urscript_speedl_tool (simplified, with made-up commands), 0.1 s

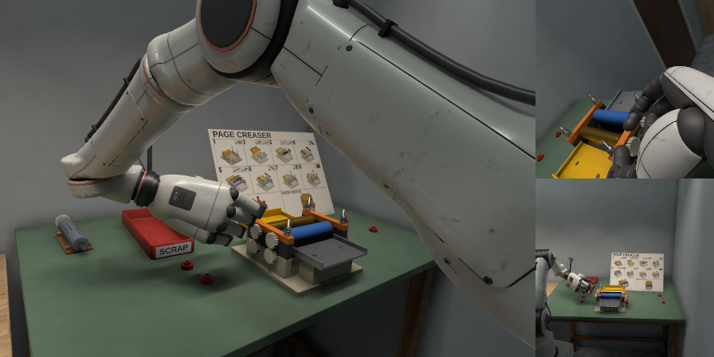R -29 209 669, 53 40 75, 82 0 -58, 11, tips 24 43 155, 24 90 157, 9 61 105, -14 57 94, -30 56 84. Base. Camera 335, 2 20 98, 100 -8 0

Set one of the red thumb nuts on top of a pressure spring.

speedl(in_tool([-0.125, -0.003, -0.056, 0.21, -0.68, -0.12]), a=5)
rq_move(218)
set_thumb([0.000, 0.000, 0.000])
set_index([0.000, 0.000, 0.000])
set_middle([0.000, 0.000, 0.000])
set_ring([0.000, 0.000, 0.000])
set_little([0.000, 0.000, 0.000])
set_base([0.000, 0.000, 0.00])
